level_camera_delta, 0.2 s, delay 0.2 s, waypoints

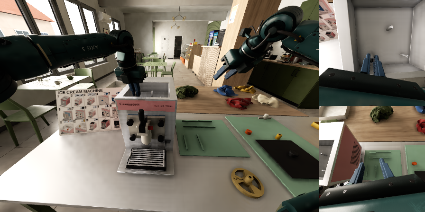R 269 118 457, -13 77 63, 98 0 20, 44. L -105 193 451, 8 96 25, 95 0 -31, 11. Base. Camera 531, 0 50 87, 100 0 0

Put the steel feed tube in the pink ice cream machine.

R499500500 L499504496499500500489 B500500500
